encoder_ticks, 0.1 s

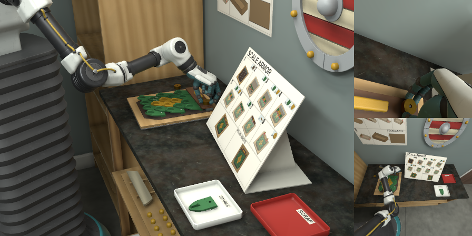R joints 11 32 83 4 -70 50, 467 -521 49, -1 0 -100, 64 -77 0, 20, tips 16 29 124, 24 63 125, 7 64 125, -10 40 58, -21 41 53. Torso joints 456. Base. Camera -688 -1567 748, 62 65 -44, 71 -71 -4
2172,2411,2989,2088,1254,2616,20,16,29,124,24,63,125,7,64,125,-10,40,58,-21,41,53,456,0,0,2048

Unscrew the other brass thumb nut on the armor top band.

2114,2504,3023,2326,1382,2347,5,14,39,121,23,56,123,6,61,123,-10,41,57,-21,42,52,456,0,0,2048
